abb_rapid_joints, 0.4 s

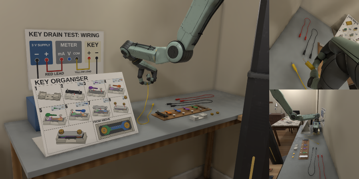R joints 16 20 75 -40 -109 107, 505 -263 944, -4 -7 -100, -65 -76 7, 0, tips 22 42 128, 25 66 131, 8 53 81, -13 50 72. Torso joints 828. Base. Camera -134 1056 1265, 47 -85 -23, -87 -49 3
MoveAbsJ [15.9,20.1,74.6,-39.7,-109.0,106.5], vmax, fine, tool0;
g_MoveTo 0.0;
Set_thumb [21.7,41.9,128.3];
Set_index [24.7,66.2,130.7];
Set_middle [8.3,52.8,81.4];
Set_ring [-13.4,49.9,72.3];
Set_torso [827.5];
Set_base [0.0,0.0,0.0];

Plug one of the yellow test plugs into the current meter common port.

MoveAbsJ [10.2,19.1,79.2,-30.0,-108.2,112.1], vmax, fine, tool0;
Set_thumb [24.8,61.8,118.1];
Set_index [28.8,48.3,119.2];
Set_middle [8.3,52.8,77.3];
Set_ring [-13.4,51.2,68.0];
Set_base [0.1,0.0,0.0];
